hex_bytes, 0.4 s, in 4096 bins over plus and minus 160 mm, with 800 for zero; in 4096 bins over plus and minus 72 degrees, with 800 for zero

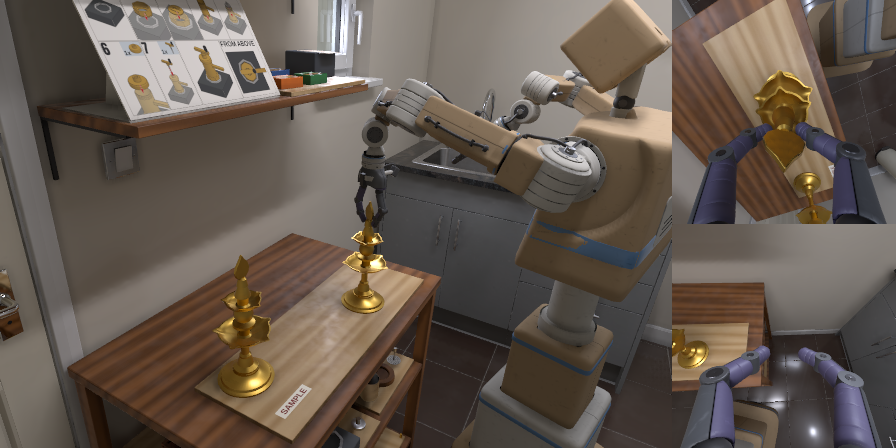R 403 372 1395, -58 71 40, 57 0 82, 33, tips 0 -25 146, 0 24 146. L 109 478 1129, 0 100 0, 60 -1 -80, 26, tips 0 22 146, 0 -21 147. Base. Camera 1550, 2 40 92, 100 -4 0

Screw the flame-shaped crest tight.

800800800800800800BDA800800800800800800800800800800800800DD48007D380080083B801800800800
